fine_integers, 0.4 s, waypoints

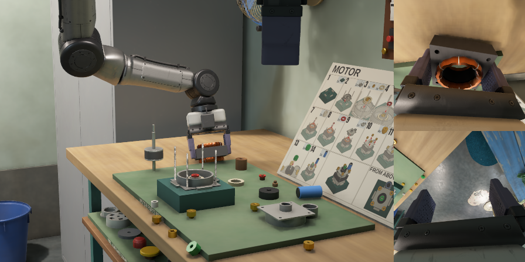R 419 -300 361, 0 0 -100, 0 -100 0, 94. L 276 519 34, 16 -27 -95, 97 21 10, 78. Base. Camera 400 -1014 418, -10 97 -21, 99 10 0
41947,-29996,36069,-31415,8,-9,9400,27592,51915,3380,17961,21914,-1595,7822,0,0,0

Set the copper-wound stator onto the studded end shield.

41944,-30008,36019,-31415,8,-10,9400,27593,51815,3777,17958,21915,-1598,6600,-2,3,0
